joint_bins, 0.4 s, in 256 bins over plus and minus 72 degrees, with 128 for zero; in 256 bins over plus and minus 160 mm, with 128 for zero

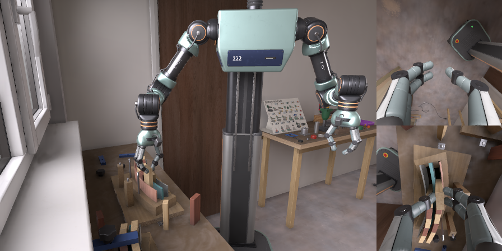R joints -8 36 104 33 -93 57, 387 -409 960, 2 -4 -100, 66 -75 5, 11, tips 0 -14 145, 12 15 146, -12 15 146. L joints -19 27 131 27 -108 59, 305 298 1018, 0 0 -100, -75 -66 1, 23, tips 0 21 145, 12 -19 146, -12 -19 146. Torso joints 911. Base. Camera 1169 -206 1320, -97 -7 -25, -7 100 -1

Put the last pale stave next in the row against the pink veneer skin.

129 120 117 120 136 121 0 128 127 129 128 127 127 128 127 127 128 128 128 128 128 128 49 128 128 128 128 128 128 128 128 128 128 128 128 128
